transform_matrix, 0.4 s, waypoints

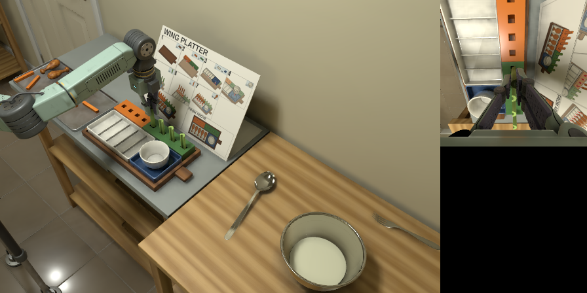R 636 -409 120, 0 0 -100, 100 -3 0, 9. Base. Camera 28 -1244 1035, 51 45 -74, 66 -75 0
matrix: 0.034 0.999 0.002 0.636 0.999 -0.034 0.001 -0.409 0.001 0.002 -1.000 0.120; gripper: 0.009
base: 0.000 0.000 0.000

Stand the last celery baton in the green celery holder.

matrix: 0.527 0.850 0.003 0.656 0.850 -0.527 0.000 -0.409 0.001 0.003 -1.000 0.144; gripper: 0.007
